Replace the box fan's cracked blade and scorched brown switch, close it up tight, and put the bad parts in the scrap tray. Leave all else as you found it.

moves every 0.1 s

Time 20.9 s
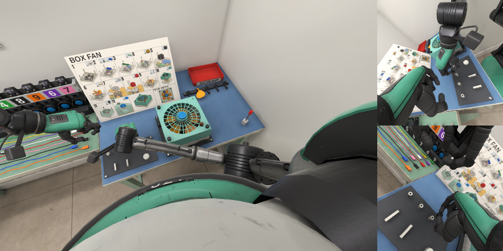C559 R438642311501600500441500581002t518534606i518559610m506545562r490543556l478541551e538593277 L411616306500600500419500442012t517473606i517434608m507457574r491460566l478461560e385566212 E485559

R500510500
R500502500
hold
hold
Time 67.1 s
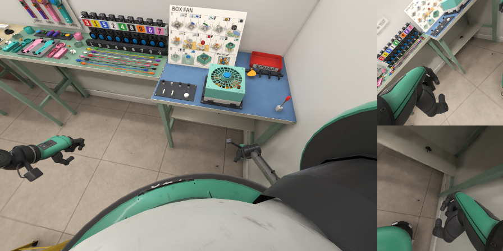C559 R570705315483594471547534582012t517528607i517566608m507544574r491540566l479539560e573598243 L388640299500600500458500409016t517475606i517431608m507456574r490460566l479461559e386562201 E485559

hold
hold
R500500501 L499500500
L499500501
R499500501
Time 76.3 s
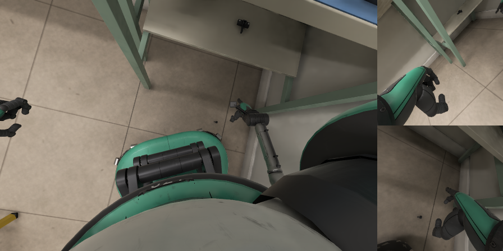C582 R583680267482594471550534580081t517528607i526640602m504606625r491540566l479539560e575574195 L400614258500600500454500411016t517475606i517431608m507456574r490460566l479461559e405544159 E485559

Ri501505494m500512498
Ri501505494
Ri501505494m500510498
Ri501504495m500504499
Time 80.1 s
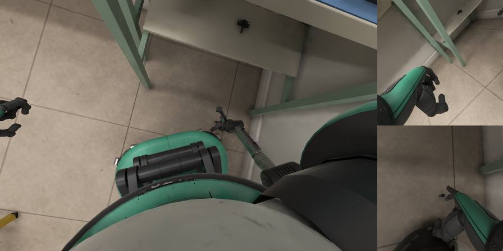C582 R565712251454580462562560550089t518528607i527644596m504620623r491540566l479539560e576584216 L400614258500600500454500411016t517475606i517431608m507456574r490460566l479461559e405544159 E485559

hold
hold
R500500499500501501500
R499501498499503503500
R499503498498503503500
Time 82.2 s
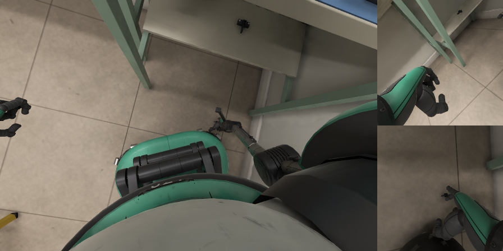C582 R565720250450578462562563547090t517528607i527645596m504620623r491540566l479539560e573587227 L400614258500600500454500411016t517475606i517431608m507456574r490460566l479461559e405544159 E485559

R500502500
R500502500
R500502500
R500500500
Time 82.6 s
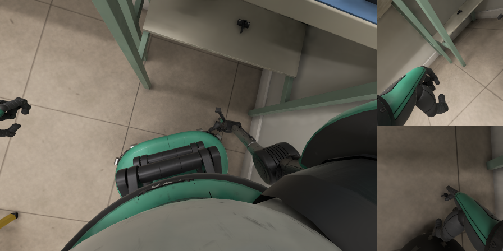C582 R565720250450578462562563547089t517528607i527645596m504619623r491540566l479539560e572588229 L400614258500600500454500411016t517475606i517431608m507456574r490460566l479461559e405544159 E485559

Rm500502500
hold
Rm500503499
Rm500504499
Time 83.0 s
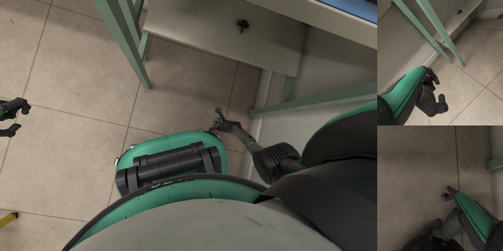C582 R565720250450578462562563548089t517528607i527645596m504619623r491540566l479539560e572588228 L400614258500600500454500411016t517475606i517431608m507456574r490460566l479461559e405544159 E485559

Rm500505498
Ri500499502
Ri498496504
Ri498496504
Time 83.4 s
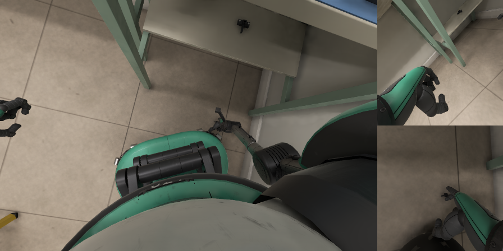C582 R565720250450578462562563548088t517528607i526643598m504619623r491540566l479539560e572588228 L400614258500600500454500411016t517475606i517431608m507456574r490460566l479461559e405544159 E485559

Ri499498503
Ri500498502
hold
Ri500498502
Ri500498502m499504498
hold
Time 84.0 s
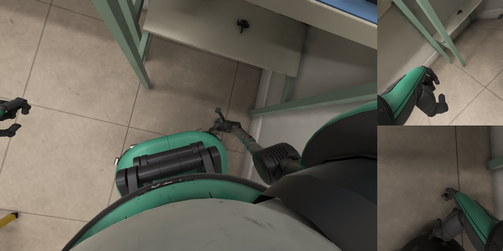C582 R565720250450578462562563548086t517528607i525638603m504620623r491540566l479539560e572588228 L400614258500600500454500411016t517475606i517431608m507456574r490460566l479461559e405544159 E485559

Ri500498502
hold
Ri500498502
Rm499503499
Ri500498502m500502500
hold
Ri500498502m500501500
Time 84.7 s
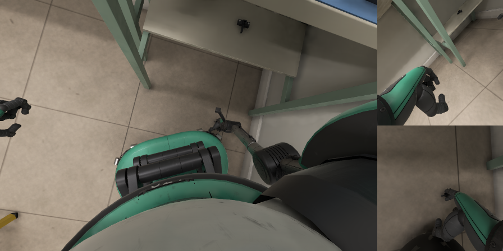C582 R565720250450578462562563548084t518528607i525634607m504619623r491540566l479539560e572588228 L400614258500600500454500411016t517475606i517431608m507456574r490460566l479461559e405544159 E485559

Rm500502499
Rm500503499
Ri499498502m500504499
hold
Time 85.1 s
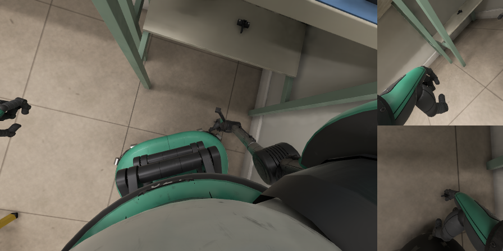C582 R565720250450578462562563548083t517528607i525633608m504619623r491540566l479539560e572588228 L400614258500600500454500411016t517475606i517431608m507456574r490460566l479461559e405544159 E485559

Ri499497503m500505498
Ri499496504
Rm501504498
hold
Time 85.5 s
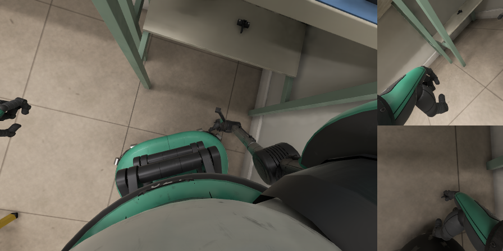C582 R565720250450578462562563548082t517528607i525630611m504619623r491540566l479539560e572588228 L400614258500600500454500411016t517475606i517431608m507456574r490460566l479461559e405544159 E485559

hold
hold
R500498500m502505498
R500497500
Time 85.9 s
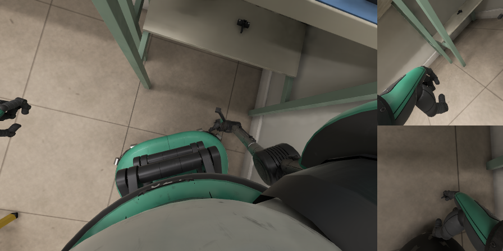C582 R565720250450578462562563548082t518528607i526629611m504621623r491540566l479539560e572588228 L400614258500600500454500411016t517475606i517431608m507456574r490460566l479461559e405544159 E485559

R499496500m503504498
R500495499m503502499
R500494499m503501500
R500493500m503500500
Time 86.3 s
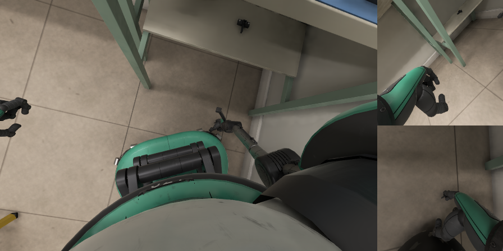C582 R565718250450578462562563547082t517528607i526629612m504621623r491540566l479539560e574587224 L400614258500600500454500411016t517475606i517431608m507456574r490460566l479461559e405544159 E485559

R500491500m503499501
R500490501
R500490500
R500490499m502502498
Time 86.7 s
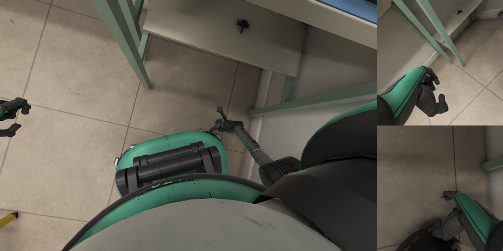C582 R565714250450578462562563547081t517528607i526628612m505618624r491540566l479539560e575585219 L400614258500600500454500411016t517475606i517431608m507456574r490460566l479461559e405544159 E485559

Rm501502498
R500498500
Rm500504498
Rm500504498
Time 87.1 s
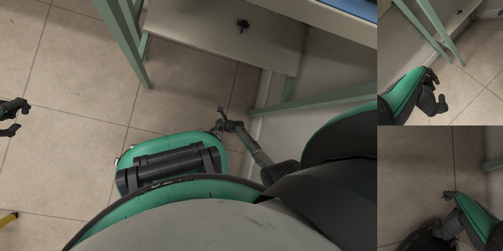C582 R565713250450578462562563547081t518528607i526628612m503620622r491540566l479539560e576585217 L400614258500600500454500411016t517475606i517431608m507456574r490460566l479461559e405544159 E485559

Rm500503499
Rm502501500
Rm503499501
Rm503498502
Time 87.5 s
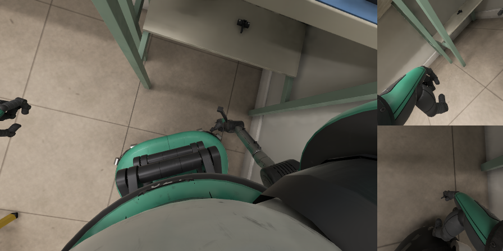C582 R565713250450578462562563547081t517528607i525628612m504619623r491540566l479539560e576585217 L400614258500600500454500411016t517475606i517431608m507456574r490460566l479461559e405544159 E485559

Rm503498502
Ri498500500m503500501
Rm502503499
Rm500503498
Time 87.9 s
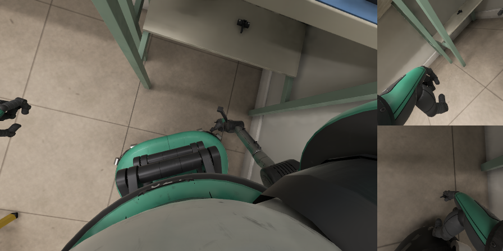C582 R565713250450578462562563547081t517528607i525629612m505618624r491540566l479539560e576585217 L400614258500600500454500411016t517475606i517431608m507456574r490460566l479461559e405544159 E485559

Rm499502498
Rm498502498
Rm499503498
Rm499504498
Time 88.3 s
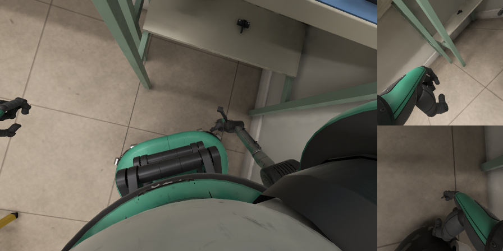C582 R565713250450578462562563547082t518528607i524628612m503620622r491540566l479539560e576585217 L400614258500600500454500411016t517475606i517431608m507456574r490460566l479461559e405544159 E485559

Ri499499501m501503499
Ri499498501m503500501
Ri499498502m503498502
Rm501498501
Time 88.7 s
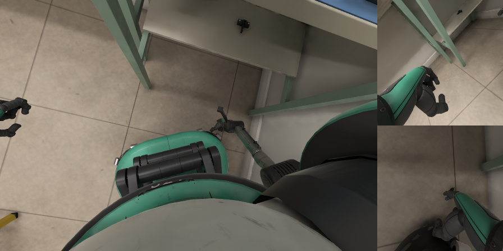C582 R565713250450578462562563547081t517528607i523626613m505621623r491540566l479539560e576585217 L400614258500600500454500411016t517475606i517431608m507456574r490460566l479461559e405544159 E485559

Rm499499500
hold
hold
R500498500
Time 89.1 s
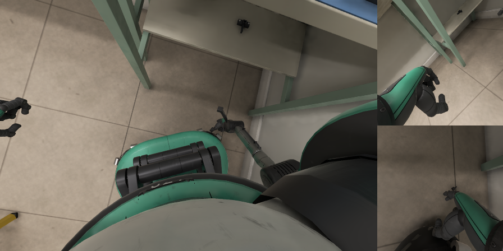C582 R565713250450578462562563547081t517528607i523626614m504620623r491540566l479539560e576585217 L400614258500600500454500411016t517475606i517431608m507456574r490460566l479461559e405544159 E485559

R499489500
R499478499
R500468499
R499463499
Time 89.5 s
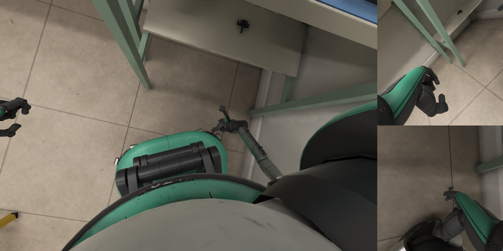C582 R565702250450578462562562547080t518528607i523626614m504620623r491540566l479539560e579581209 L400614258500600500454500411016t517475606i517431608m507456574r490460566l479461559e405544159 E485559

R499461499
R499461499
R498461500
R499461499499499501500
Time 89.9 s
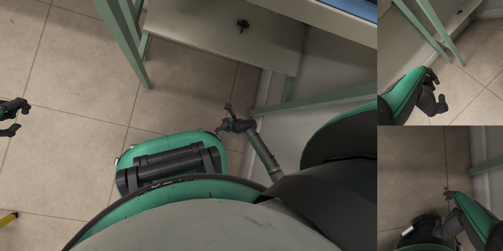C582 R565685250451578463563562547081t517528607i523626614m504620623r491540566l479539560e583573198 L400614258500600500454500411016t517475606i517431608m507456574r490460566l479461559e405544159 E485559

R501461498e514480483
R503462496e515479484
R506463494500500501500
R509464491
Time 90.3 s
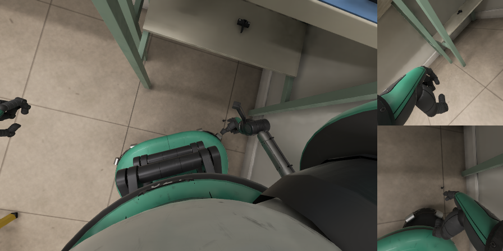C582 R567669248451578462562562547081t518528607i523626614m504620623r491540566l479539560e588564190 L400614258500600500454500411016t517475606i517431608m507456574r490460566l479461559e405544159 E485559

R514466489
R516468487
R518470485
R518472485
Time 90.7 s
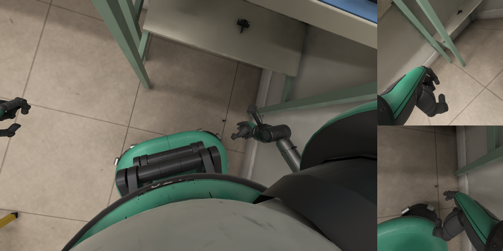C582 R574655243451578462562562547081t517528607i523626614m504620623r491540566l479539560e593552183 L400614258500600500454500411016t517475606i517431608m507456574r490460566l479461559e405544159 E485559

R515477488
R512483491
R507491495
R502497498
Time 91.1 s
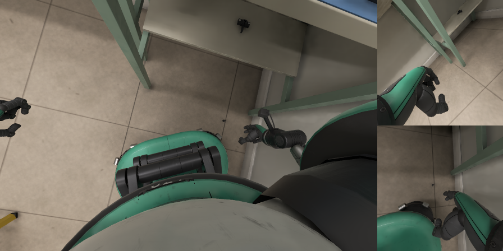C582 R579649240450578462562562547081t517528607i523626614m504620623r491540566l479539560e595543180 L400614258500600500454500411016t517475606i517431608m507456574r490460566l479461559e405544159 E485559

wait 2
Ri502502499
hold
Ri502502499
Ri501502499
hold
Ri500502499
Ri500502499
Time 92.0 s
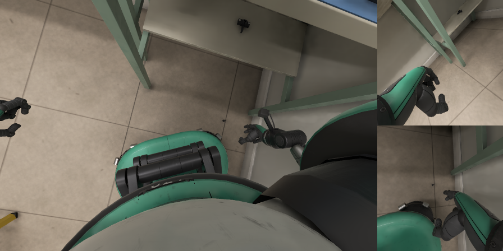C582 R579649239450578462562563547083t517528607i525630611m504620623r491540566l479539560e595543180 L400614258500600500454500411016t517475606i517431608m507456574r490460566l479461559e405544159 E485559

Ri500502499
hold
Ri500502499
hold
hold
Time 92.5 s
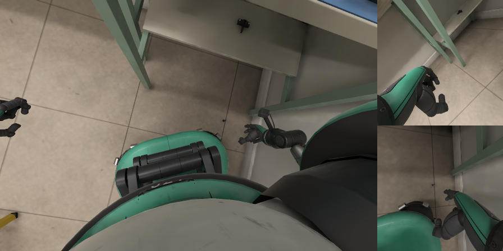C582 R579649239450578462562563547083t517528607i525632609m504620623r491540566l479539560e595543180 L400614258500600500454500411016t517475606i517431608m507456574r490460566l479461559e405544159 E485559

R502512504499495500500i500502498
R504526507499490499500
R505537511498485499500i500502498
R506543512498483498500
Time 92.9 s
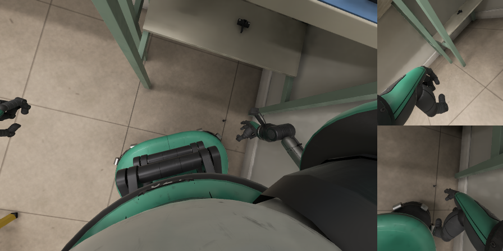C582 R580662242458577452554564555084t518528607i525634607m504620623r491540566l479539560e599551187 L400614258500600500454500411016t517475606i517431608m507456574r490460566l479461559e405544159 E485559

R507546513498482498500i501502498
R506545513498482498500i501502498
R505542511498483497500i501503498
R504539508499486497500i500503497
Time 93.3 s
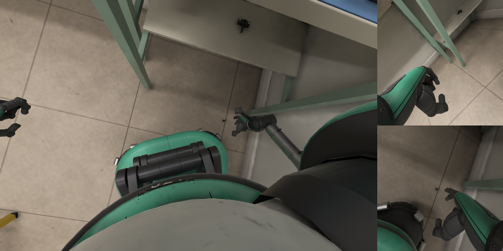C582 R583681246474576441540565565086t517528607i526637604m504620623r491540566l479539560e600564202 L400614258500600500454500411016t517475606i517431608m507456574r490460566l479461559e405544159 E485559

R503533506500491499500
R502528504i500502498
R501526502i500502498
R501526501i500502498
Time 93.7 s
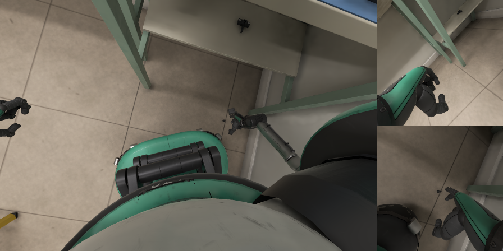C582 R584694248477576439536565567087t517528607i526639602m504620623r491540566l479539560e597572210 L400614258500600500454500411016t517475606i517431608m507456574r490460566l479461559e405544159 E485559

R501526501501500499500
R501526500i500502498
R501526500
R501527500i500501498
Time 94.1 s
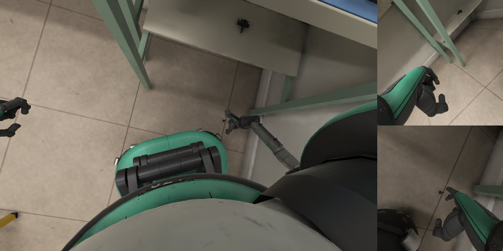C582 R584705248477576439536565567088t518528607i526642599m504620623r491540566l479539560e591579217 L400614258500600500454500411016t517475606i517431608m507456574r490460566l479461559e405544159 E485559

R501525501i500501498
R500522500500501499500
R501513500i500502498
R500504500
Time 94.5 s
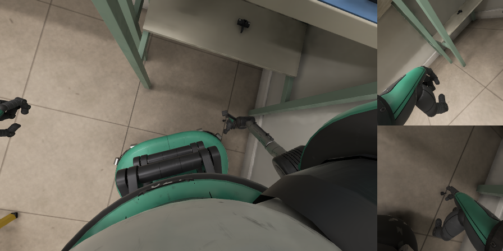C582 R584713248477576439537565567089t517528607i527643597m504620623r491540566l479539560e585583226 L400614258500600500454500411016t517475606i517431608m507456574r490460566l479461559e405544159 E485559

hold
hold
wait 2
R498500500500499500500
R495501499
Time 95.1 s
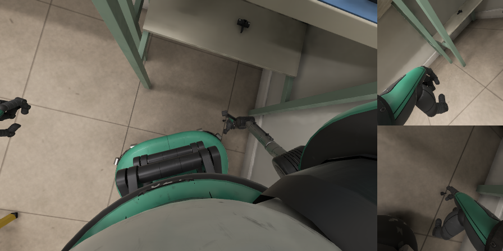C582 R584713248478576439536564567089t518528607i527644597m504620623r491540566l479539560e585583226 L400614258500600500454500411016t517475606i517431608m507456574r490460566l479461559e405544159 E485559

R494501499
R495501498500499500500
R497502499
R499504499
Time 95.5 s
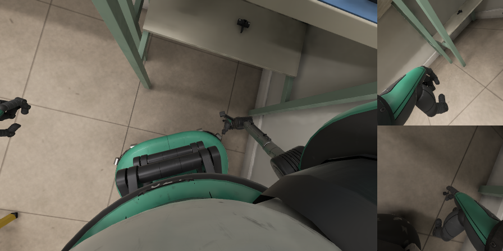C582 R581714247478576439536564568089t517528607i527644597m504620623r491540566l479539560e583584226 L400614258500600500454500411016t517475606i517431608m507456574r490460566l479461559e405544159 E485559

R500504500
R500504500
R500505501
R500505500
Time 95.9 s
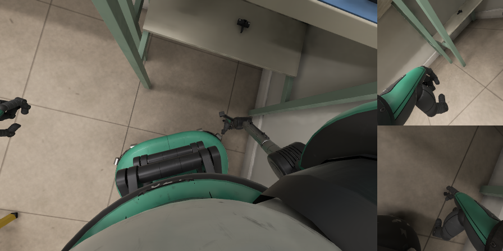C582 R581716247478576439535565568089t517528607i527644597m504620623r491540566l479539560e582585228 L400614258500600500454500411016t517475606i517431608m507456574r490460566l479461559e405544159 E485559

R500505500
R500505500
R500504500
R500503500
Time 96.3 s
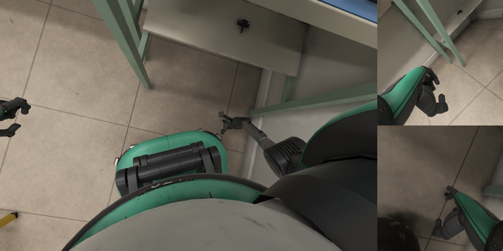C582 R581718247478576439535565568089t518528607i527644597m504620623r491540566l479539560e580586232 L400614258500600500454500411016t517475606i517431608m507456574r490460566l479461559e405544159 E485559

R500503500
R500503500
R500502500
R500502500
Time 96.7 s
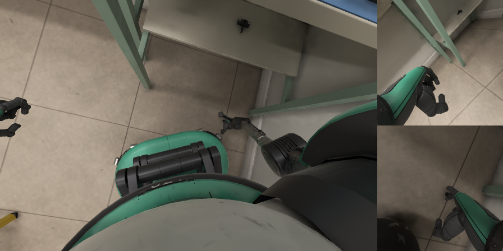C582 R581719247478576439535565568089t517528607i527644597m504620623r491540566l479539560e578587234 L400614258500600500454500411016t517475606i517431608m507456574r490460566l479461559e405544159 E485559

R500502500
R500502500
R501502500
R501502500
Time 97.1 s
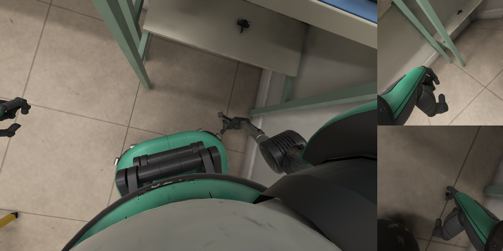C582 R581720247478576439535564568089t517528607i527644597m504620623r491540566l479539560e577587236 L400614258500600500454500411016t517475606i517431608m507456574r490460566l479461559e405544159 E485559

R500500500
hold
hold
Rm499502500
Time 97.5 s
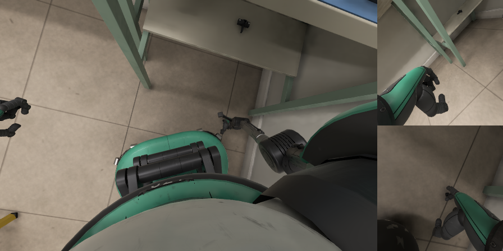C582 R581720247479576439535564568089t518528607i527644597m504619623r491540566l479539560e577587236 L400614258500600500454500411016t517475606i517431608m507456574r490460566l479461559e405544159 E485559

hold
hold
R500499499m500504499
Rm500505498
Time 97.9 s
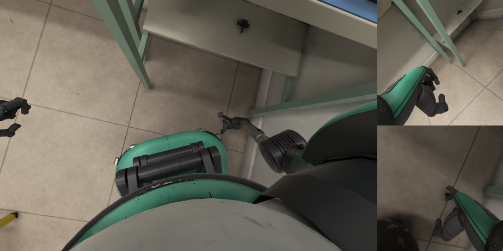C582 R581720247479576439535564568089t517528607i527644597m504619624r491540566l479539560e577587236 L400614258500600500454500411016t517475606i517431608m507456574r490460566l479461559e405544159 E485559

R501499500m500504498
R502499501m500503498
R502500501
Rm500499500
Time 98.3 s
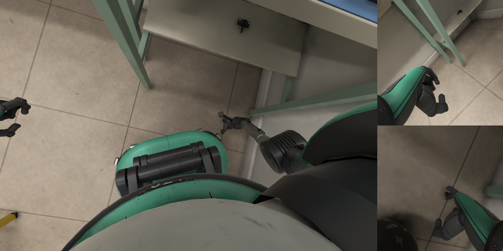C582 R582720247478576439535564568090t517528607i527644597m504622622r491540566l479539560e577587236 L400614258500600500454500411016t517475606i517431608m507456574r490460566l479461559e405544159 E485559

Rm500498501
Rm500497502
Rm499497502
Rm499497502
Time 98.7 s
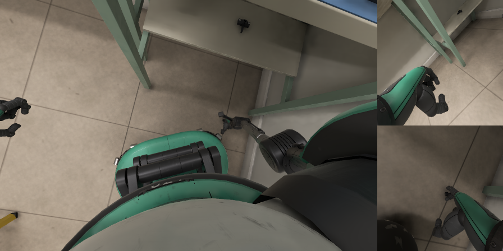C582 R582720247478576439535564568089t518528607i527644597m504619623r491540566l479539560e577587237 L400614258500600500454500411016t517475606i517431608m507456574r490460566l479461559e405544159 E485559

Ri500497503m499499500
Ri499498502m500501499
Ri499499502m501502499
Ri499499502
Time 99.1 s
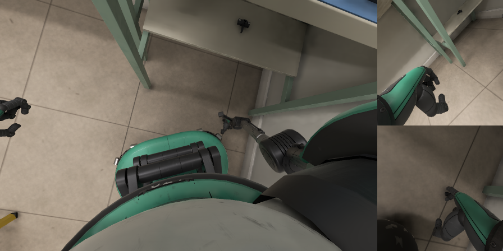C582 R582720247478576439535565568088t517528607i526642599m504619623r491540566l479539560e577587237 L400614258500600500454500411016t517475606i517431608m507456574r490460566l479461559e405544159 E485559

hold
Ri500496504m500501499
Ri500496504m500502499
R500500500i500496504
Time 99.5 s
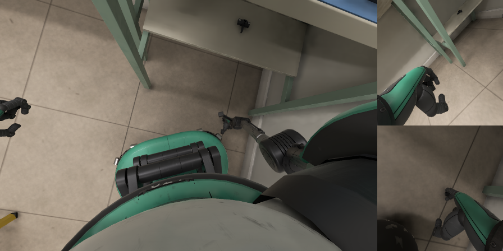C582 R582720247478576439535565568086t517528607i525638604m504620623r491540566l479539560e577587237 L400614258500600500454500411016t517475606i517431608m507456574r490460566l479461559e405544159 E485559

Rm500501500
Ri499497503
Ri499496504m500501500
R500500500
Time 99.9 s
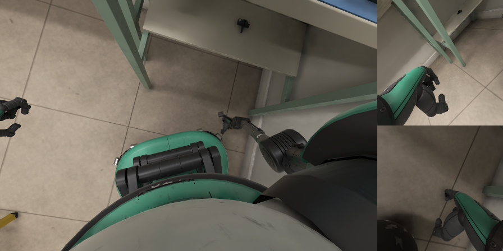C582 R582720247478576439535564568084t518528607i525634607m504619623r491540566l479539560e577587237 L400614258500600500454500411016t517475606i517431608m507456574r490460566l479461559e405544159 E485559

hold
Ri500501499m500502499
Rm501503499
Ri499502498m501504498
Rm501505498
